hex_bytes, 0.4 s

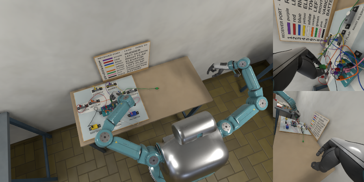R 534 1114 662, -28 95 -14, -85 -18 49, 15, tips 15 26 124, 15 68 126, 7 44 74. L -208 1192 486, -58 79 -18, 33 3 -94, 4, tips 15 -34 124, 16 -60 125, 7 -45 62. Base. Camera 1356, -2 90 43, 100 2 0

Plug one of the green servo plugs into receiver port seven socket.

800800800800800800D7F8008008008008008008008008007088D39B17F47E281BFFF800800800800800800800800800800800800
